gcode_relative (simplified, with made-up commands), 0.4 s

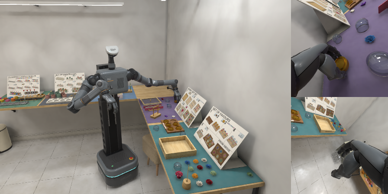R 469 -189 262, -1 -1 -100, 98 21 -1, 63, tips 17 7 124, 27 86 125, 6 86 125, -13 40 66. L 160 777 20, 0 0 -100, -99 16 0, 49, tips 16 -15 124, 27 -81 124, 6 -79 124, -14 -43 58. Base. Camera 1742 -675 871, -79 50 -35, 54 84 -1

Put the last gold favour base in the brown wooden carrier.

T2 G91 G1 X1.4 Y-1.1 Z14.8 A0.0 B0.0 C-0.2 S33.7
